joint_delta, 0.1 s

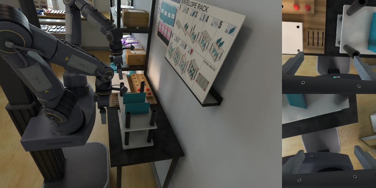R joints 20 -6 40 140 -17 53 38, 237 -167 231, 0 2 -100, -12 -99 -2, 110. L joints -7 6 26 122 -27 59 45, 334 113 291, 15 -2 -99, -2 -100 1, 110. Torso joints 517. Base. Camera 250 -751 772, 21 78 -59, 98 -19 9

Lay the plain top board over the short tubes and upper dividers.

R425626583467431499695500 L560445457533529481372500 B500500500
